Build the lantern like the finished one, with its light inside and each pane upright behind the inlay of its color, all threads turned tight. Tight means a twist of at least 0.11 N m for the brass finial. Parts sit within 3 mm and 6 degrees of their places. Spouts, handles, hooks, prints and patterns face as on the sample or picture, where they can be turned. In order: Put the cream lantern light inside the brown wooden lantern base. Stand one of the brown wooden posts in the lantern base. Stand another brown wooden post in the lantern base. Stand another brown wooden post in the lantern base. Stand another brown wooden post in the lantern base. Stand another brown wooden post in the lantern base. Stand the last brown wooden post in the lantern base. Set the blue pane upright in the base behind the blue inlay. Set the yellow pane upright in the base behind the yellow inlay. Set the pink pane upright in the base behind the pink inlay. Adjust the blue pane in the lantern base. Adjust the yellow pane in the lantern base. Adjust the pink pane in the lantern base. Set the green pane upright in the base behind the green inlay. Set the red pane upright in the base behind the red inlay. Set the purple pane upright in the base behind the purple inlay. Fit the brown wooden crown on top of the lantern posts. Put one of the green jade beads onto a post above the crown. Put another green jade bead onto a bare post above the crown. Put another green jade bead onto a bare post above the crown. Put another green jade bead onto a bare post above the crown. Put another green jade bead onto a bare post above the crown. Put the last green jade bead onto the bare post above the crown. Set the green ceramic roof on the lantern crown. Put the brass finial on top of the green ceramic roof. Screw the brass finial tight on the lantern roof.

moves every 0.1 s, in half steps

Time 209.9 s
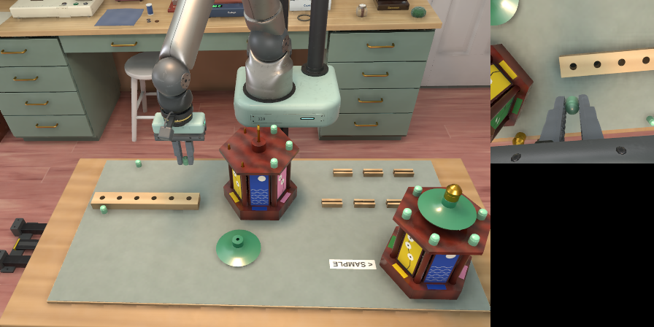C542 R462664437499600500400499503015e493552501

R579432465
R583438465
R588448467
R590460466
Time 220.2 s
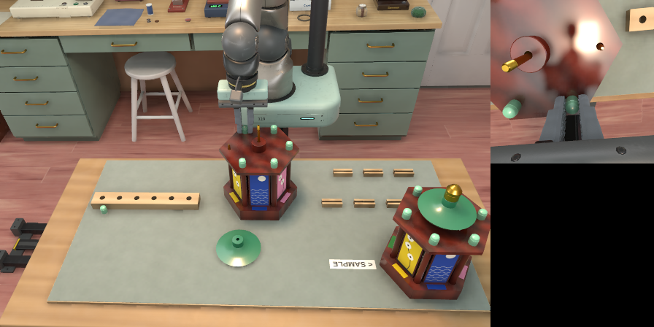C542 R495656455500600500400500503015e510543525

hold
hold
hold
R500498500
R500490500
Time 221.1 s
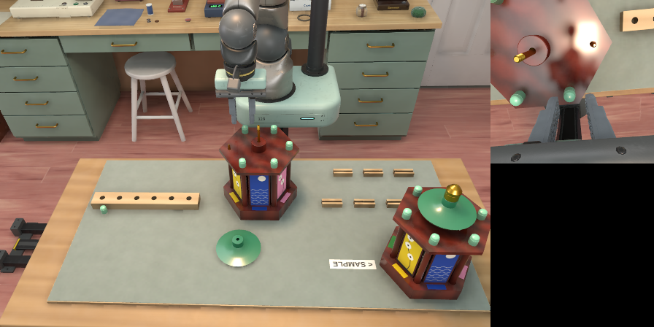C542 R494649455500600500400500503031e511543530

R455484500
R432504494
R416518489
R409528483
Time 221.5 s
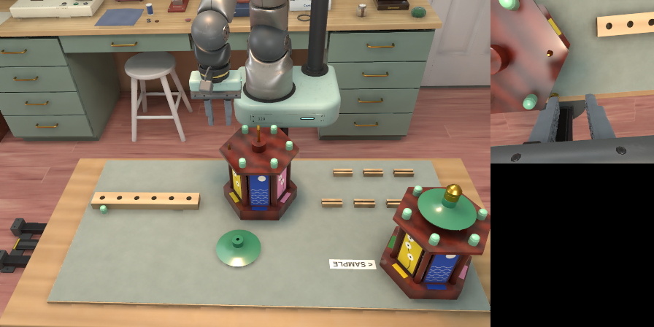C542 R478650453500600500400500503031e508544525

R407532480
R405534476
R406534473
R408534472
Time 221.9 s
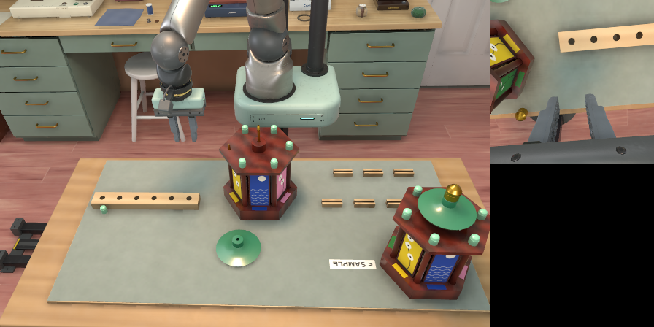C542 R457658448500600501400500503031e499547512

R410536472e444526447
R411538471
R410538469
R414540467
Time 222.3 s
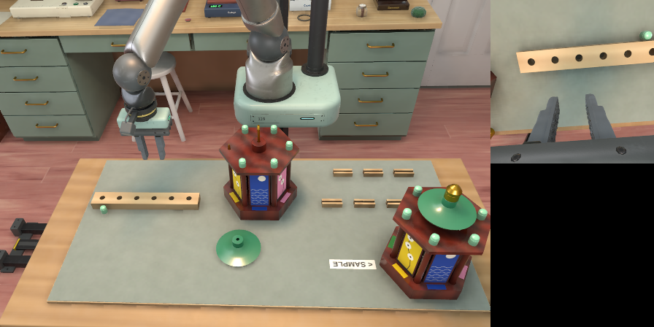C542 R437666441500600501400500503031e486554499

R412542468
R414544467
R418548465
R420552466
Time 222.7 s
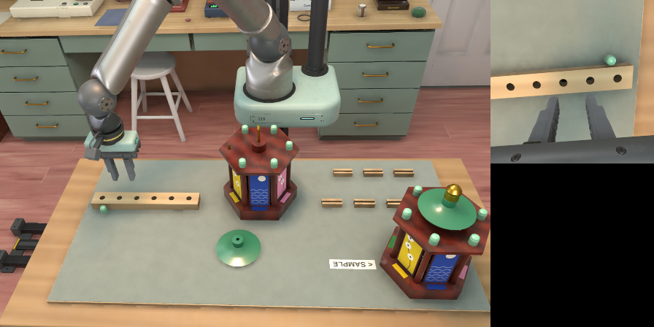C542 R419676434501600501400500503031e473566488

R425552466
R435552468
R449548474
R468536485
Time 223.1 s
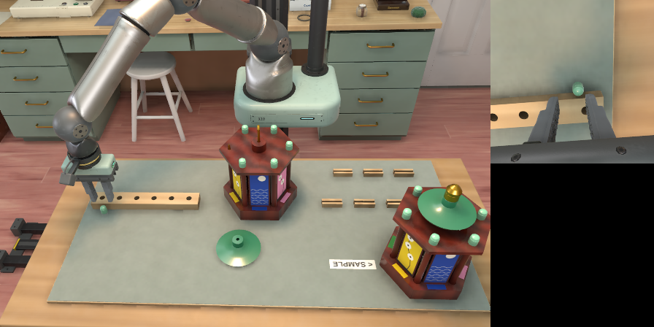C542 R405687428500600501400500503031e461580481

R484522490
hold
R499502498
hold
hold
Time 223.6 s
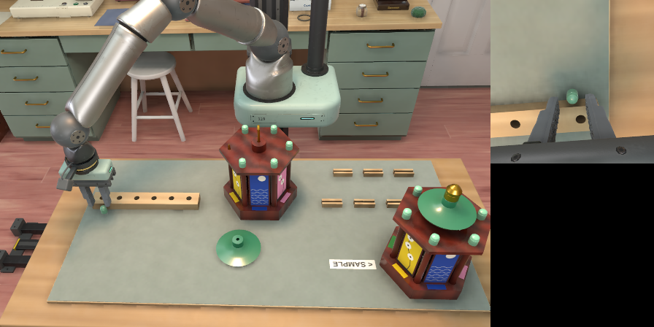C542 R404689427500600500400500503031e460583479

R500508500
R501518502498500501500
R501528502
R500532500
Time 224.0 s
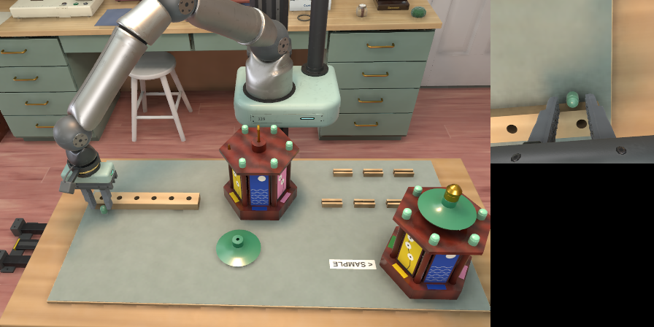C542 R404693427500600500400500503031e459584479

R500526500
R500516500
hold
hold
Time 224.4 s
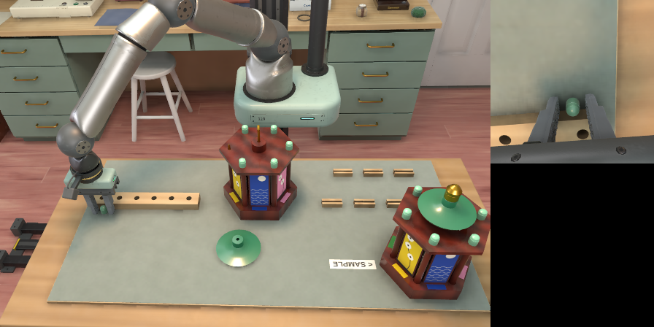C542 R404697427500600500400500503031e458586478

R500500500500500500469
hold
hold
hold
R500498500
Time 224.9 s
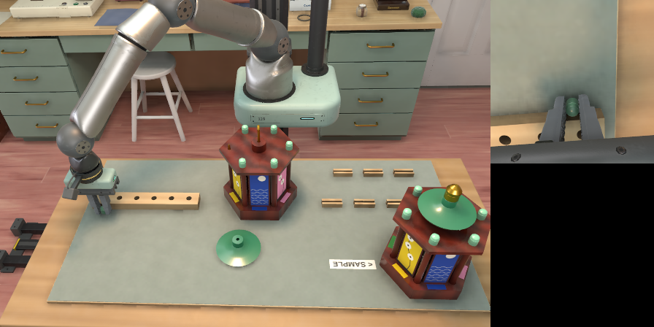C542 R404697427500600500400500503015e458586478

R500494500
R500486500
R504474498
R509462496
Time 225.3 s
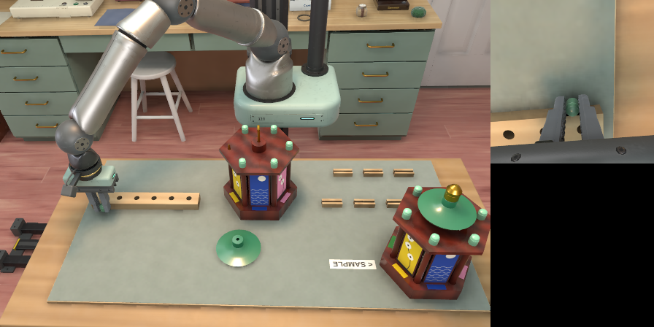C542 R404694427500600499400500503015e459584479

R522450491
R538442487
R559438488
R572438493
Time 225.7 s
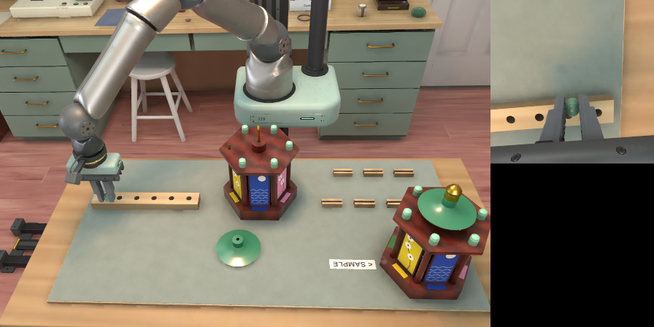C542 R413682425499600499400499503015e466576481

R580440500
R583444505
R586448511
R589450516
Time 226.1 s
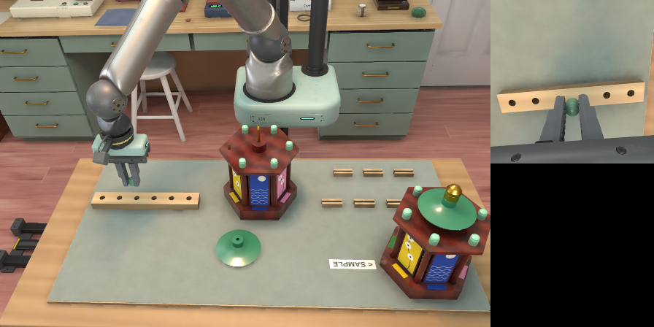C542 R431669425499600499400499503015e479563487

R589452520
R588454523
R589458525
R589460527
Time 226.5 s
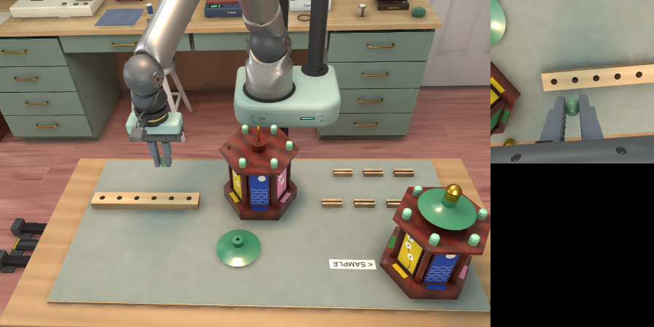C542 R451659430499600499400499503015e491554497

R589462527
R592466528
R593472525502500499500
R591478521
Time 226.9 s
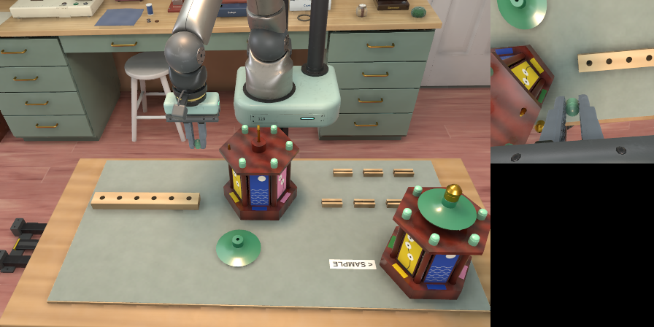C542 R471651436499600499400499503015e502547509

R580490516
R563500509
R538506504
R519508502
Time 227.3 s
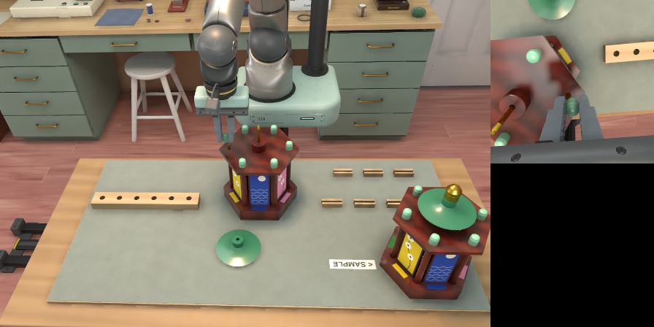C542 R485650439499600500400499503015e506546514

hold
R502502499
hold
hold
R500506500
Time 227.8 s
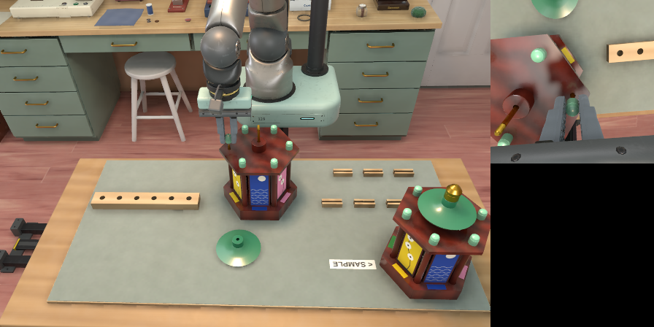C542 R486651439500600500400500503015e506546514

R500512500
R500518500
R500522500
R500518500
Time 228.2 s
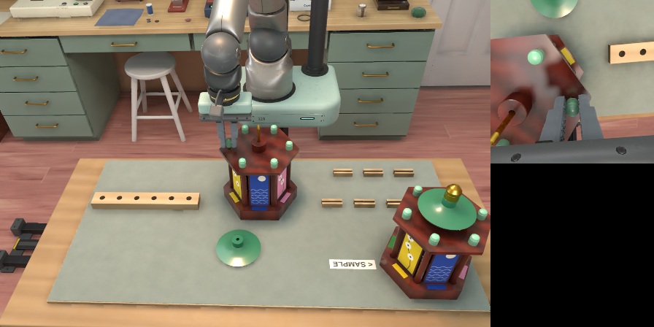C542 R486655439500600500400500503015e505546512

R500512500
R500506500
hold
R500502500
hold
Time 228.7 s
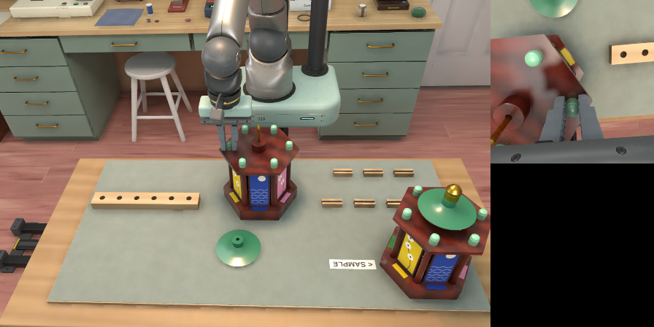C542 R486656439500600500400500503015e505547511

R500502500500500500516
hold
hold
hold
R500498500
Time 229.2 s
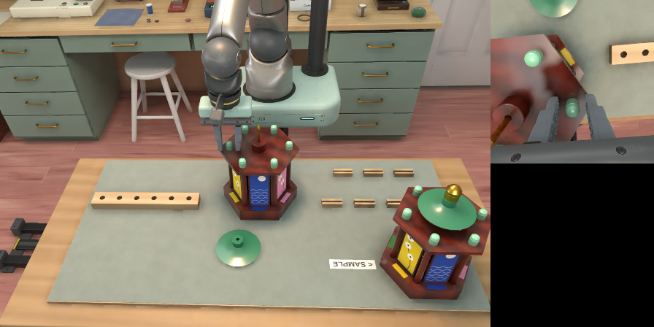C542 R486657439500600500400500503031e505547511

R500490500
R499478498
R497468495
R492464488500498500500
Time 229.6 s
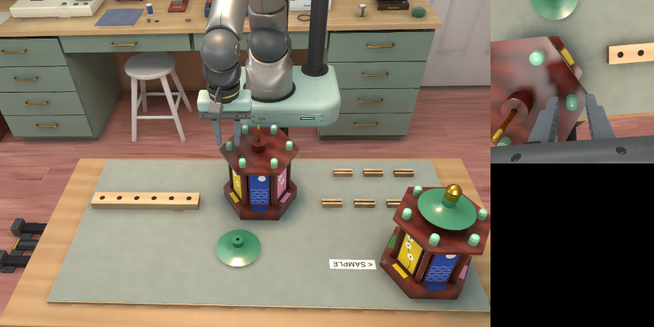C542 R486651438500600500400500503031e506546513

R483478471500490500500
R472498449500482500505
R468514427500474500500
R470522414500468500507
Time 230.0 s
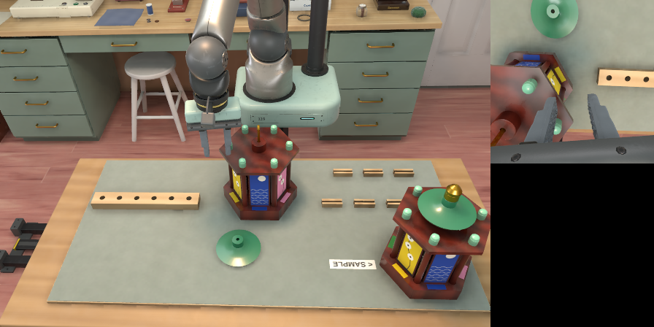C542 R480651425500600500401500487042e502549504

R486532411500466500500
R503544411500464500503
R521556422498464501500
R534566434498464501500
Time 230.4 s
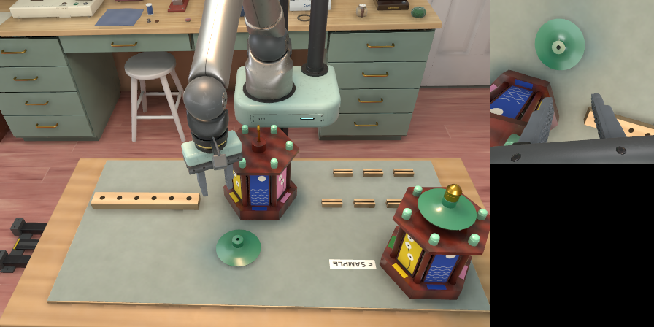C542 R481662407500600500408500461044e498558486

R539576449498464501500
R539584458498466501500
R532582470499474498500
R523574484499482498500
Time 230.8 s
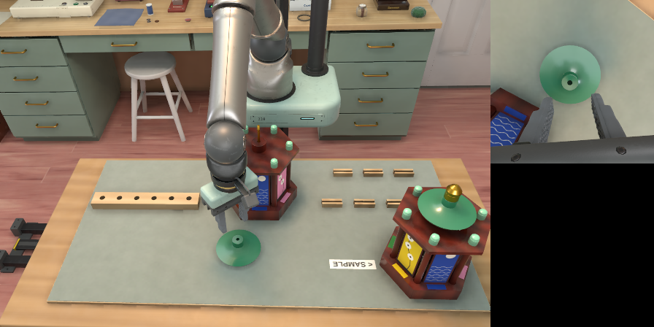C542 R489680399500600500419500441044e497568474

R513554491498490501500
R507532496498496501500
R502514499
R498504501500500500500
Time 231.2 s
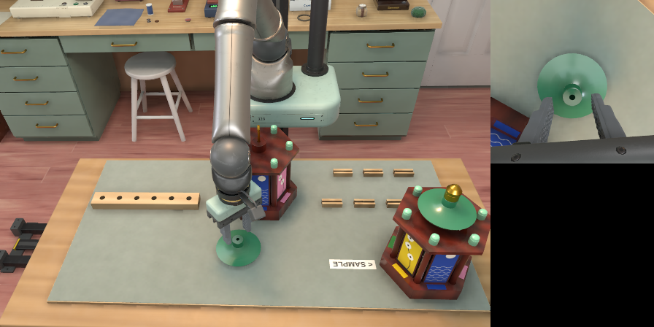C542 R490686398500600500421500438044e496572470

R500500500
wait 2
R500508500
R500516500
R500526500
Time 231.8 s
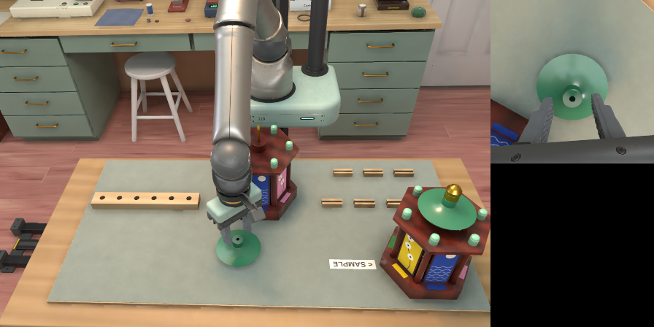C542 R490688398500600500421500438044e496573469

R500530500
R500524500
R500514500
hold
